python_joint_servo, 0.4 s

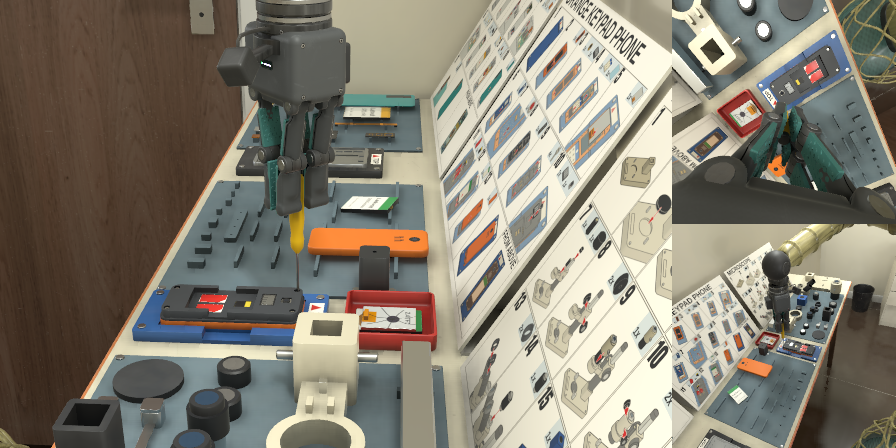R joints 97 44 76 117 -89 -80 -147, 638 -116 124, -1 0 -100, -64 76 1, 6. Torso joints 675. Base. Camera 726 -852 404, -6 92 -39, 100 7 0
arm.servo_j([1.694, 0.766, 1.332, 2.050, -1.552, -1.400, -2.571])
arm.gripper.move(0.006)
torso.move(0.675)
base.move(0.000, 0.000, 0.000)

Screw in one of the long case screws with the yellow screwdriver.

arm.servo_j([1.688, 0.765, 1.333, 2.045, -1.552, -1.402, -1.749])
arm.gripper.move(0.000)
